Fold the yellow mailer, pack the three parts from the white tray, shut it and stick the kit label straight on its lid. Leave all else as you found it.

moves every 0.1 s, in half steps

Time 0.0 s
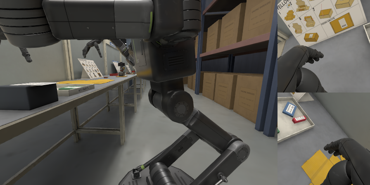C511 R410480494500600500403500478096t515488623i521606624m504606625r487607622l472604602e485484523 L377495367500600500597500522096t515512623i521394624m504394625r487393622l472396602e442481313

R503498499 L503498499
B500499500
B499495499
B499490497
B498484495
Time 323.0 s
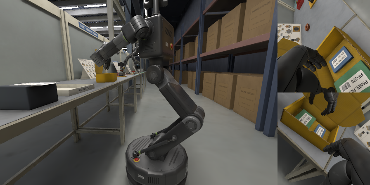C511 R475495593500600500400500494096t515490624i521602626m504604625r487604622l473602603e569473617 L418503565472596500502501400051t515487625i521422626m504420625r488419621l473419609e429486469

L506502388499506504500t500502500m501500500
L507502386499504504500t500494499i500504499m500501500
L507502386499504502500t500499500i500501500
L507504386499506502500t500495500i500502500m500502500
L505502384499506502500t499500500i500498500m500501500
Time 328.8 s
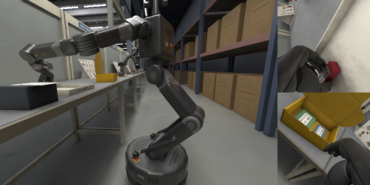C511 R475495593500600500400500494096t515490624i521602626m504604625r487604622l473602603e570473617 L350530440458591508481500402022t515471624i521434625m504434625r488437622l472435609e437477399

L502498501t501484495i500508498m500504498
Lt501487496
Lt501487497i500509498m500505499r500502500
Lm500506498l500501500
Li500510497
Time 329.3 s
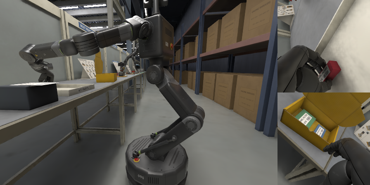C511 R475495593500600500400500494096t515490624i521602626m504604625r487604622l473602603e570473617 L350530440458591508481500402020t516470624i521434625m504434625r488438622l472437609e437477399

hold
L502494501t500486496
L502478501
L500456500
L500434500
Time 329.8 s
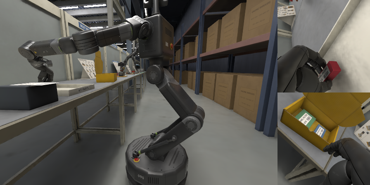C511 R475495593500600500400500494096t515490624i521602626m504604625r487604622l473602603e570473617 L350525439458591508481500402020t515470624i521435625m504435625r488438622l472437609e437475398

L502420501
L502412501
L501406503
L501404503
L502412501
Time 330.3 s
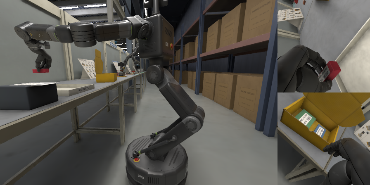C511 R475495593500600500400500494096t515490624i521602626m504604625r487604622l473602603e569473617 L350502440458591508481500402020t515470624i521435625m504435625r488438622l472437609e436467395

L500444500
L502476501
hold
hold
hold
L533498528500498500500e525490470
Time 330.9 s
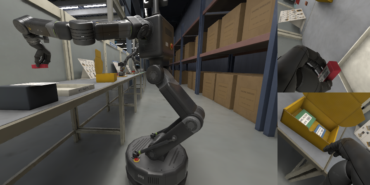C511 R475495593500600500400500494096t515490624i521602626m504604625r487604622l473602603e569473617 L350498439458591508481500402020t515470624i521435625m504435625r488438622l472437609e435465395

L568498555500496500500e539474448
L589496568500496500500
L590494570
L590496572502496501500
L586498571
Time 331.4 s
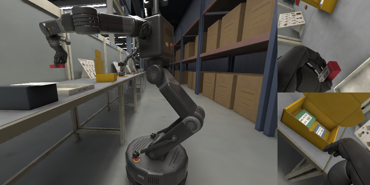C511 R475495593500600500400500494096t515490624i521602626m504604625r487604622l473602603e570473617 L370497455458590506484499401020t515470624i521435625m504435625r488438622l472437609e445457383

L587498569501496498500
L587498569
L587498569500496500500
L587498569502496501500
L587496569
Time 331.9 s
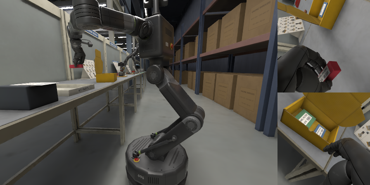C511 R475495593500600500400500494096t515490624i521602626m504604625r487604622l473602603e569473617 L390498471458590504488499401020t515470624i521435625m504435625r488438622l472437609e447454381

L585498568501498498500t500485496i499508498m501505499r500502499
L585498568501496498500
L585498568
L585498568500496500500r500503499
L584498570500496500500
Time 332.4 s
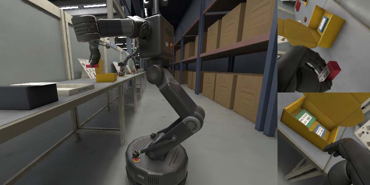C511 R475495593500600500400500494096t515490624i521602626m504604625r487604622l473602603e569473617 L414497490458591504491500400020t515470624i521434625m504435625r487439621l472437609e441467390

L569498578500496500500
L550498584500496500500
L528498598500494500500
L509498604500494500500
L502498608500494500500
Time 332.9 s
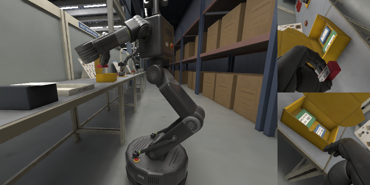C511 R475495593500600500400500494096t515490624i521602626m504604625r487604622l473602603e569473617 L425497513458591502496500400020t515470624i521434625m504435625r487440621l472437609e430485419

L502498606500494500500
L504498607502494501500
L502498606502494501500
L502498606502494501500
L502498606500494500500
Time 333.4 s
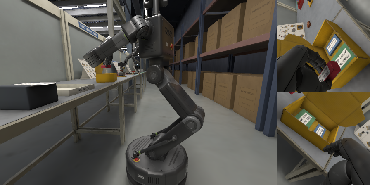C511 R475495593500600500400500494096t515490624i521602626m504604625r487604622l473602603e569473617 L425497542458591499501500400020t515470624i521434625m504435625r487440621l472437609e427488451

L503498604502494501500
L502498600502496501500
L501498561502498501500
L499498521t499486495m500505498r501502499
hold
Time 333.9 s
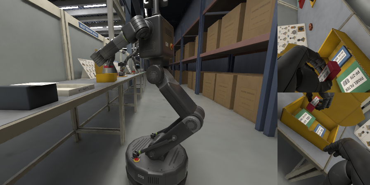C511 R475495594500600500400500494096t515490624i521602626m504604625r487604622l473602603e569473617 L426497562458591497505499400020t515470624i521434625m504435625r487439621l472437609e429486470

hold
hold
hold
hold
L499498496
